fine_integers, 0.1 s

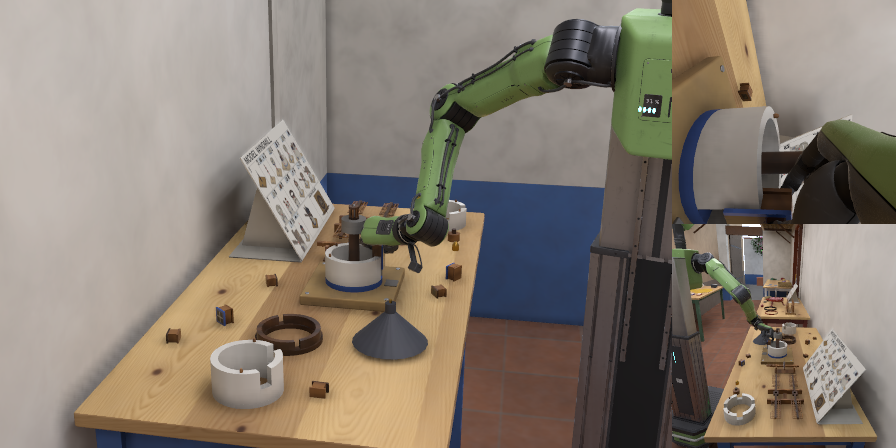R 31 -582 911, -73 -29 -62, 22 -96 20, 10, tips 14 29 124, 15 65 125, 7 45 62, -10 43 56. Base. Camera 1755 190 1643, -84 -43 -34, -45 89 0
3148,-58172,91137,26020,1699,-11970,1037,1421,2929,12434,1524,6462,12535,664,4472,6233,-1002,4334,5595,0,0,0

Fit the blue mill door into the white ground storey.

3165,-58239,88624,26014,1696,-11974,0,1606,4223,12114,1698,5190,12116,664,4478,6232,-1001,4342,5597,1,0,-5
